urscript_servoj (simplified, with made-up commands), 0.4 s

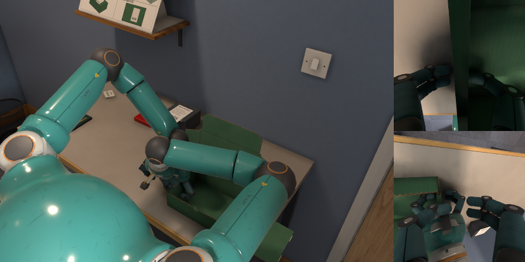R joints 108 26 -78 113 61 -76 14, 396 144 102, 30 33 -89, -21 94 27, 24, tips 0 -21 129, 12 20 130, -12 19 130. L joints 131 46 -128 110 -79 42 -13, 449 117 4, 0 0 -100, -2 -100 0, 30, tips 0 24 129, 12 -23 130, -12 -23 130. Torso joints 405. Base. Camera -128 -407 871, 63 49 -61, 63 -78 2
right: servoj([1.8924, 0.4478, -1.3534, 1.9760, 1.0594, -1.3342, 0.2504])
right: rq_move(207)
right: set_thumb([0.000, -0.021, 0.129])
right: set_index([0.012, 0.020, 0.130])
right: set_middle([-0.012, 0.019, 0.130])
left: servoj([2.2862, 0.8074, -2.2374, 1.9170, -1.3848, 0.7362, -0.2350])
left: rq_move(194)
left: set_thumb([0.000, 0.024, 0.129])
left: set_index([0.012, -0.023, 0.130])
left: set_middle([-0.012, -0.023, 0.130])
set_torso([0.405])
set_base([0.000, 0.000, 0.0000])

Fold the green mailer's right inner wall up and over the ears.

right: servoj([1.8912, 0.5394, -1.3115, 2.1380, 1.0966, -1.3832, 0.3113])
right: rq_move(202)
right: set_thumb([0.000, -0.022, 0.130])
right: set_index([0.012, 0.021, 0.130])
right: set_middle([-0.012, 0.020, 0.130])
left: servoj([2.3657, 0.8754, -2.1935, 1.9588, -1.3045, 0.8209, -0.2815])
left: rq_move(134)
left: set_thumb([0.000, 0.039, 0.139])
left: set_index([0.012, -0.040, 0.143])
left: set_middle([-0.012, -0.040, 0.143])
set_base([0.000, 0.000, -0.0004])
